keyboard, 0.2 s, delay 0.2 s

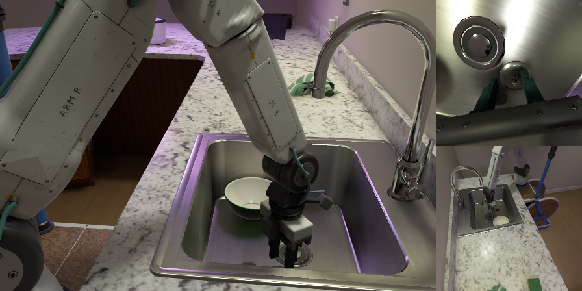R 133 572 627, 0 100 -2, 46 -1 -89, 42. Camera 610, 0 44 90, 100 0 0

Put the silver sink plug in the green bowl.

> a2 f1 s8
